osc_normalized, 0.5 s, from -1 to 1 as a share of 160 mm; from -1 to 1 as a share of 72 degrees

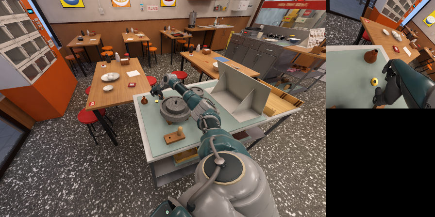R 649 -475 847, 0 -1 -100, 98 22 0, 28, tips 16 17 107, 16 76 107, 6 44 74, -10 40 66, -22 39 59. Base. Head -42 44. Camera 114 -61 1389, 53 -48 -70, -67 -74 0

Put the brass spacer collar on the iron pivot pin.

[-0.005, -0.010, -0.222, -0.003, 0.007, -0.007, 0.60, 0.000, 0.014, -0.006, 0.008, -0.021, 0.000, -0.003, 0.000, 0.007, -0.006, -0.001, 0.000, 0.000, 0.000, 0.000, 0.000, 0.000, 0.000, 0.000, 0.000]
